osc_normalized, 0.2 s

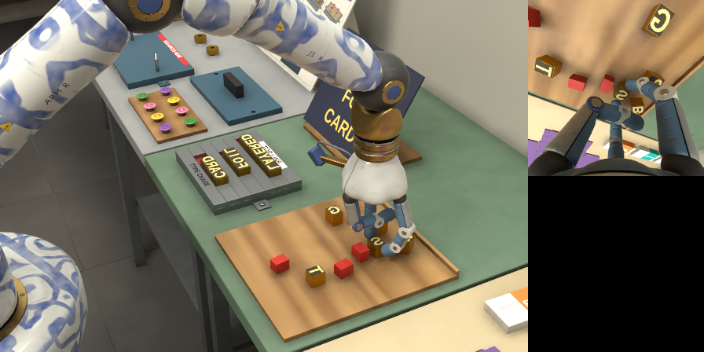R 530 -282 27, 0 0 -100, 92 -40 0, 36, tips 0 29 103, 21 12 147, -21 12 147. Base. Camera -186 -734 689, 62 56 -54, 65 -76 -4

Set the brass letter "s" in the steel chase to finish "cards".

[0.000, 0.000, 0.000, 0.000, 0.000, 0.000, 0.58, 0.000, 0.000, 0.000, -0.038, -0.019, 0.000, 0.040, -0.027, -0.002, 0.000, 0.000, 0.000]
